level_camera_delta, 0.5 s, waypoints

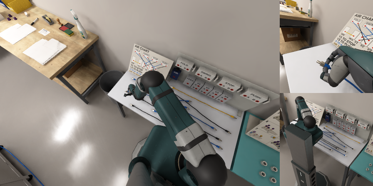R -102 936 471, -42 91 1, 2 0 100, 2, tips 17 34 106, 19 57 107, 7 45 62. Base. Camera 1846, 0 90 44, 100 0 0

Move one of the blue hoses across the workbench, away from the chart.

R405541505499489503498t503515492i502487493m500500500 B500500499
